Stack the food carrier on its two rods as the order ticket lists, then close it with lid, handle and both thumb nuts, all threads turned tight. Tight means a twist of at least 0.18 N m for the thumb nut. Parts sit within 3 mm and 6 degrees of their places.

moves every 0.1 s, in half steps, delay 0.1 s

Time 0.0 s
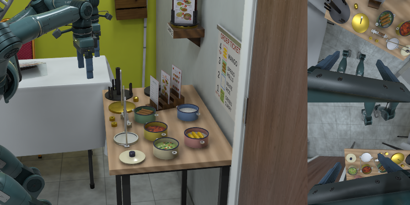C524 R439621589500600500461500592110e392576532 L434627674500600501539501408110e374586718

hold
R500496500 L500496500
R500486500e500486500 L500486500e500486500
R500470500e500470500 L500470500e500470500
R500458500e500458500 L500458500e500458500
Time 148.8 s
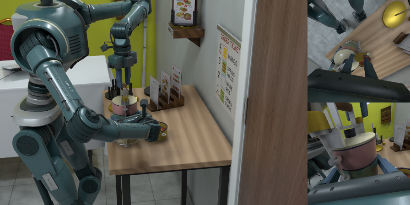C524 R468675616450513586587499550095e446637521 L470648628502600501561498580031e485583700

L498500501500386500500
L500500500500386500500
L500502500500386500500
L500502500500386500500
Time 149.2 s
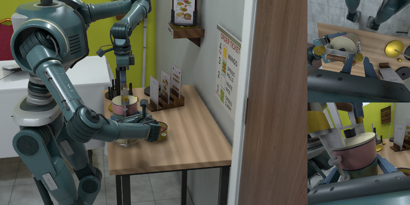C524 R468675616450513586587499550095e446637521 L470648628501600501482500598031e485582700

L500502500500386500500
L500500500500410500500
L500500500500454500500
hold
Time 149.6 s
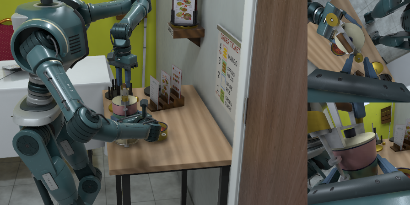C524 R468675616450513586587499550095e446637521 L470648628501600501419501558031e485581699

hold
L500500500500500500489
hold
hold
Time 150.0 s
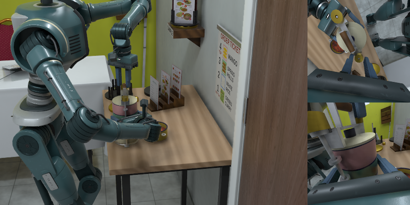C524 R468675616450513586587499550095e446637521 L470648628501600501415501553027e485581699

hold
L500500500500508500500
L500500500500546500492e500498500
L500500500500588500500
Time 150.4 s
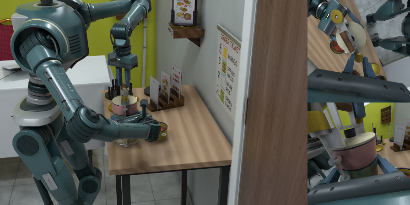C524 R468675616450513586587499550095e446637521 L470648628501600501416501554025e485581699

L500500500500610500490
L500500500500614500500
L500500500500616500500
L500502500500616500500
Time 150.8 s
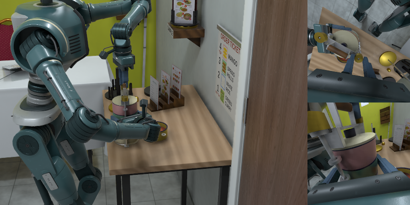C524 R468675616451513587587500549095e446636521 L470648628501600501470499595026e485582700

L500502500500616500500e500502500
L500502500500618500500
L501502497500618500500
L501500497500618500500
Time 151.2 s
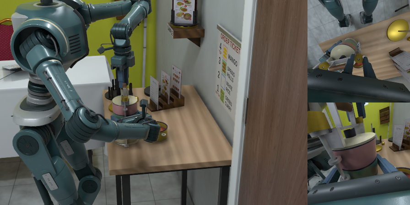C524 R468675616452513587587499549095e445636520 L470648628501600501548498588025e485583700

L499500498500618500500
L499500498500616500500
L499500498500618500500e500500500
L499502498500618500500
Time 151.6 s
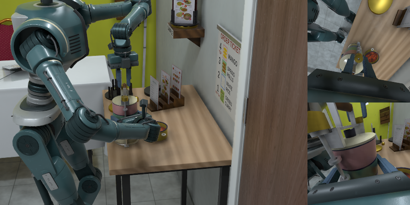C524 R468675616452513587587499549095e445636520 L470648628502600501597498525026e486585700

L500502500502616499500
L498502501502618499500
L500500500500616500500
L500500500500618500500
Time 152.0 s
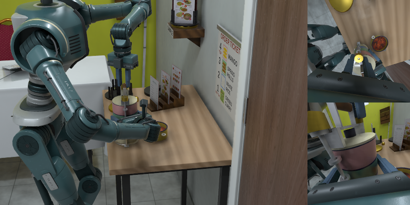C524 R468675616452513587587499549095e446637520 L470648628502600501585499447026e486585700

L500502500502618499500e501498502
L500502500502616499500
L500502500500618500500
L500500500500616500500
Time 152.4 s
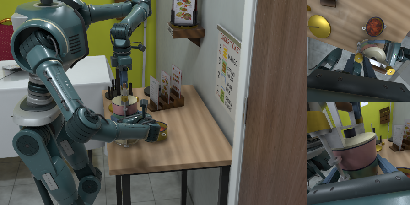C524 R468675616452513587587499549095e445637520 L470648628502600501519501402025e486585700

L502500499500616500500
L501500497500618500500
L501502497500616500500e500496500
L499500498500614500500
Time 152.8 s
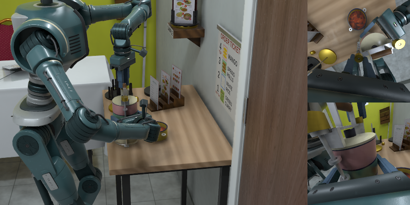C524 R468675616452513587587499549095e445637520 L470648628501600501442502419026e486587700

L499500498500594500500
L499500498500572500500
L499500498500550500500
L499502498500532500500
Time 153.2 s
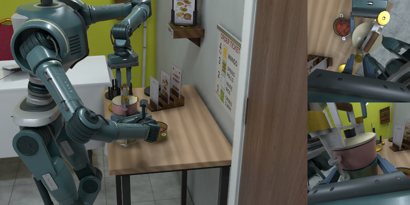C524 R468675616452513587587499549095e445637520 L470648628502600501404502471026e486587700

L499502498500516500500
hold
hold
L498500501500524500504
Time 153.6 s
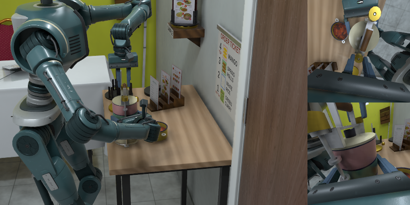C524 R468675616452513587587499549095e446637520 L470648628502600501401502484024e486587700

L498500501500544500500
L500500500500542500500
L499500498500530500500
hold
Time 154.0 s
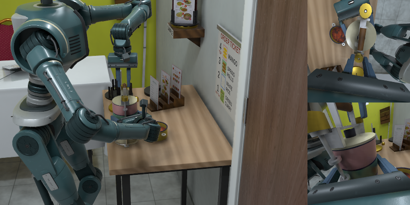C524 R468675616452513587587499549095e446637520 L470648628502600501400502504025e486587700

hold
L500500500500504500500
hold
hold
L500500500500502500510
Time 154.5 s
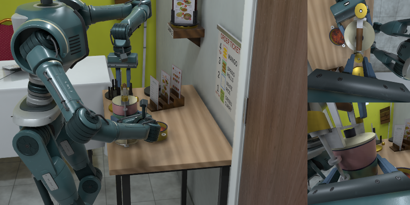C524 R468675616451513587587499549095e446637520 L470648628502600501401502510025e486587700

L500500500500502500506
hold
L500500500500502500500
hold
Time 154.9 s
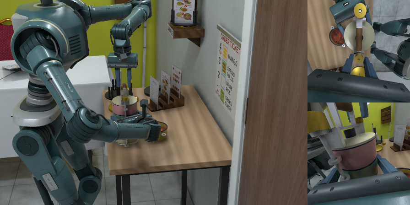C524 R468675616450513586587499550095e446637521 L470648628502600501401502511031e486587700

hold
R500500500500498500515 L500484500498498501500
R501500497 L500464500498494501500
R508498483 L498438501494488501500
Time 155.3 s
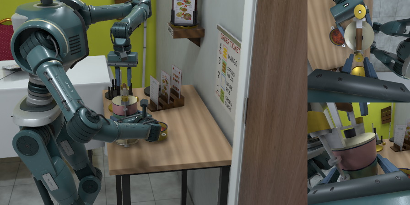C524 R468675616450513586586499551104e446637521 L470646628501600500401501511031e486587700

R520494464 L497422502488482503500
R535486440 L492424510486478504500
R545478425 L487438517485474507500e482474547
R545468422 L483458525484474508500
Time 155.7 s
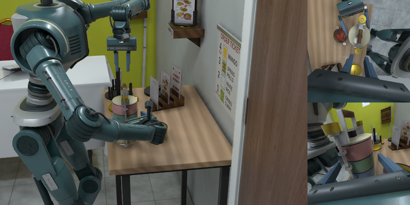C524 R473673606450513586586499551110e446635519 L468631629500600492400500497031e484581706

R541464430 L480474532485474507500
R529468449 L481486531490480506500
R516478469 L486494523494488506500
R508488486 L492500510495494503500
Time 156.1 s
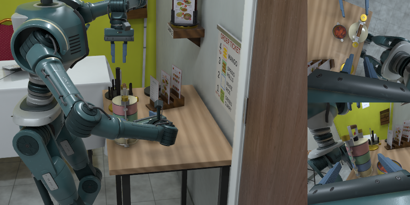C524 R481666593450513586586500551110e447630516 L464626635497598482402494481031e479579718

L497500502498498501500
L500500500
hold
hold
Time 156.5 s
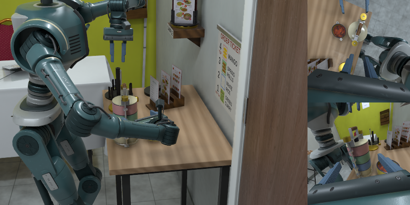C524 R482665592450513585586500551110e447629515 L464626636497598480402493479031e478580720

hold
hold
hold
hold
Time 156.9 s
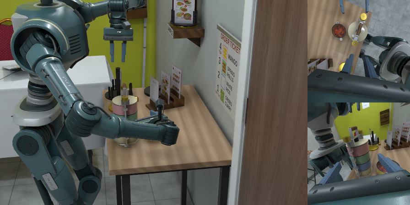C524 R482665592450513585586500551110e447629515 L464626636497598481402493479031e478580720

hold
hold
hold
hold
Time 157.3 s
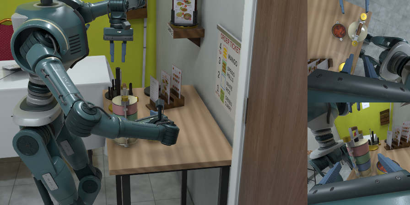C524 R482665592450513585586500551110e447629515 L464626636497598481402493479031e478580720

done
